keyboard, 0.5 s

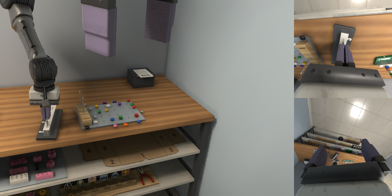R -12 82 342, 0 100 0, -62 0 -78, 94. L -325 523 894, 0 100 0, -99 0 -17, 2. Base. Camera 610, 3 43 90, 100 -8 0

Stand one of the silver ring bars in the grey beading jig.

L> f4 x2
